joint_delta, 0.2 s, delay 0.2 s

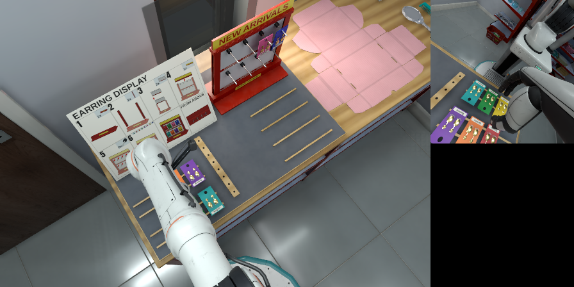R joints 2 24 104 -29 93 150, 503 -42 110, 18 0 -98, -98 -1 -18, 70, tips 21 21 176, 34 112 178, 9 112 177, -14 57 94, -31 55 84. Torso joints 573. Base. Camera 309 -17 1096, 30 -20 -93, -56 -83 0

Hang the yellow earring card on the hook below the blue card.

R443581448498581508499t500500500i500500500m500500500r500500500l500500500 B500500500
